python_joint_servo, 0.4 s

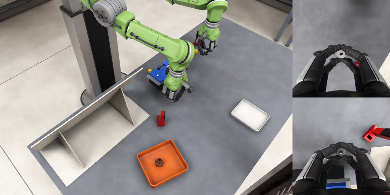R joints -11 28 26 34 146 106 -109, 613 -96 58, 0 0 -100, -7 -100 0, 0, tips 19 -4 146, 18 3 146, -18 5 146, -18 -6 146. L joints 4 4 35 61 137 124 138, 536 228 69, 1 0 -100, -100 -9 -1, 0, tips 19 4 147, 18 -6 147, -18 -3 146, -18 4 146. Torso joints 842. Base. Camera 948 -594 828, -43 43 -80, 70 71 1
right.servo_j([-0.189, 0.483, 0.454, 0.597, 2.554, 1.852, -1.898])
right.gripper.move(0.000)
right.move_thumb(0.019, -0.004, 0.146)
right.move_index(0.018, 0.003, 0.146)
right.move_middle(-0.018, 0.005, 0.146)
right.move_ring(-0.018, -0.006, 0.146)
left.servo_j([0.066, 0.065, 0.617, 1.068, 2.388, 2.162, 2.408])
left.gripper.move(0.000)
left.move_thumb(0.019, 0.004, 0.147)
left.move_index(0.018, -0.006, 0.147)
left.move_middle(-0.018, -0.003, 0.146)
left.move_ring(-0.018, 0.004, 0.146)
torso.move(0.842)
base.move(0.000, 0.000, 0.000)

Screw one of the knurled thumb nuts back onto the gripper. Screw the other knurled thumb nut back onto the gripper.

right.servo_j([-0.195, 0.342, 0.738, 0.644, 2.401, 2.132, -2.243])
right.move_thumb(0.019, 0.000, 0.144)
right.move_index(0.018, -0.004, 0.143)
right.move_middle(-0.018, -0.002, 0.143)
right.move_ring(-0.018, 0.002, 0.143)
left.servo_j([0.013, 0.017, 0.797, 1.103, 2.177, 2.472, 2.430])
left.move_thumb(0.018, -0.001, 0.145)
left.move_index(0.018, 0.001, 0.144)
left.move_middle(-0.018, 0.003, 0.144)
left.move_ring(-0.018, -0.002, 0.143)
